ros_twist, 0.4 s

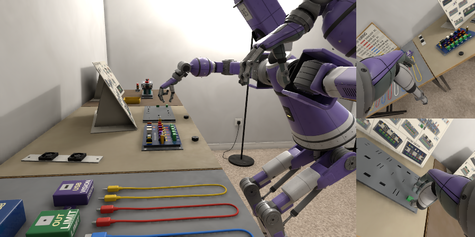R 553 -440 54, 0 0 -100, 100 1 0, 24, tips 15 27 124, 23 66 125, 6 66 125, -10 40 66. L 348 367 259, 0 0 -100, -100 0 0, 96, tips 15 12 123, 21 -106 124, 4 -106 125, -13 -107 122. Base. Camera 634 942 317, -10 -96 -26, -99 11 1

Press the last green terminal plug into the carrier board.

right_twist: {linear: {x: 0.001, y: 0.000, z: -0.007}, angular: {x: 0.01, y: 0.00, z: 0.00}}
right_gripper: {position: 0.024}
right_thumb: {thumb_x: 0.000, thumb_y: 0.000, thumb_z: 0.000}
right_index: {index_x: 0.000, index_y: 0.000, index_z: 0.000}
right_middle: {middle_x: 0.000, middle_y: 0.000, middle_z: 0.000}
right_ring: {ring_x: 0.000, ring_y: 0.000, ring_z: 0.000}
left_twist: {linear: {x: 0.000, y: 0.000, z: 0.000}, angular: {x: 0.00, y: 0.00, z: 0.00}}
left_gripper: {position: 0.096}
left_thumb: {thumb_x: 0.000, thumb_y: 0.000, thumb_z: 0.000}
left_index: {index_x: 0.000, index_y: 0.000, index_z: 0.000}
left_middle: {middle_x: 0.000, middle_y: 0.000, middle_z: 0.000}
left_ring: {ring_x: 0.000, ring_y: 0.000, ring_z: 0.000}
cmd_vel: {linear: {x: 0.000, y: 0.000}, angular: {z: 0.000}}
